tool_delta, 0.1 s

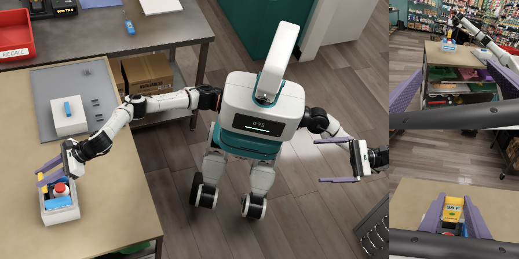R -404 1262 726, -79 56 -24, -30 -1 95, 36. L 565 1193 813, -99 13 -3, -8 -35 93, 128. Base. Camera 1471, 8 79 61, 100 -10 0

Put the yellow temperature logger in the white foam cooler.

R481500514500500501464 L500500500 B500500500
